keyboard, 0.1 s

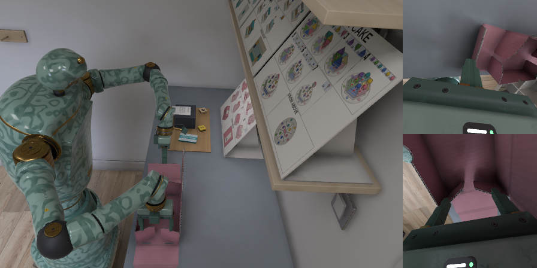R -100 908 614, 0 100 -2, 100 0 1, 87. L -105 915 949, 1 93 -36, 3 -36 -93, 0. Base. Camera 993, 4 62 78, 100 -6 0

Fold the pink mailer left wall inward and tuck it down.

L> r1 s12 k2
